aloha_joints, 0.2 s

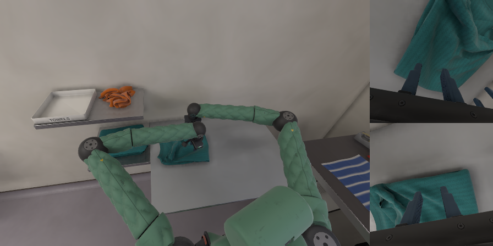R joints 106 17 -100 91 -93 79 74, 846 97 130, 31 0 -95, 0 -100 0, 35. L joints 112 43 -102 124 90 -83 10, 660 109 130, 26 3 -97, 91 32 26, 36. Torso joints 499. Base. Camera -29 252 966, 73 -9 -67, -11 -99 2
[1.963, 0.745, -1.784, 2.168, 1.564, -1.441, 0.170, 0.33, 1.854, 0.298, -1.743, 1.585, -1.617, 1.386, 1.292, 0.32, 0.499, 0.000, 0.000, 0.000]

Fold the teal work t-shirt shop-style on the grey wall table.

[1.965, 0.722, -1.788, 2.185, 1.510, -1.444, 0.053, 0.33, 1.858, 0.323, -1.751, 1.620, -1.660, 1.363, 1.311, 0.34, 0.499, 0.000, 0.000, 0.000]
